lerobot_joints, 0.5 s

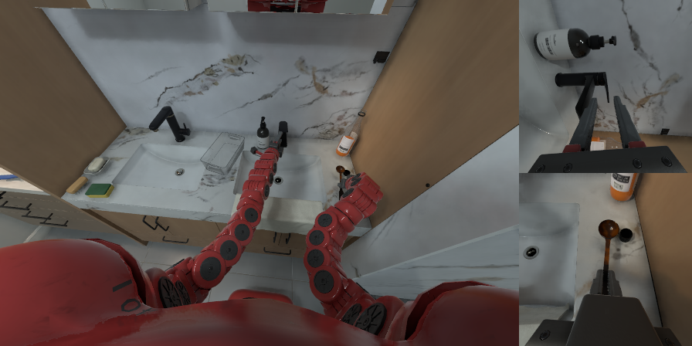R joints 42 7 -27 24 -35 -29 -36, 670 -339 44, 57 -7 -82, -12 -99 0, 8. L joints 41 8 -36 8 135 2 76, 825 -24 182, 96 -23 -13, 14 1 99, 30. Torso joints 698. Camera 159 7 738, 62 6 -79, 10 -99 0
{"right_j1.pos": 41.9, "right_j2.pos": 7.5, "right_j3.pos": -27.3, "right_j4.pos": 24.1, "right_j5.pos": -34.9, "right_j6.pos": -29.4, "right_j7.pos": -35.7, "right_grip.pos": 11, "left_j1.pos": 41.2, "left_j2.pos": 7.8, "left_j3.pos": -36.3, "left_j4.pos": 8.5, "left_j5.pos": 135.0, "left_j6.pos": 2.5, "left_j7.pos": 75.9, "left_grip.pos": 38, "t1.pos": 697.5}

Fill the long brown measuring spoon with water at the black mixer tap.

{"right_j1.pos": 39.0, "right_j2.pos": 8.3, "right_j3.pos": -27.5, "right_j4.pos": 24.9, "right_j5.pos": -37.0, "right_j6.pos": -30.7, "right_j7.pos": -34.5, "right_grip.pos": 0, "left_j1.pos": 41.3, "left_j2.pos": 7.8, "left_j3.pos": -36.3, "left_j4.pos": 8.5, "left_j5.pos": 135.0, "left_j6.pos": 2.5, "left_j7.pos": 75.8, "left_grip.pos": 38, "t1.pos": 697.5}
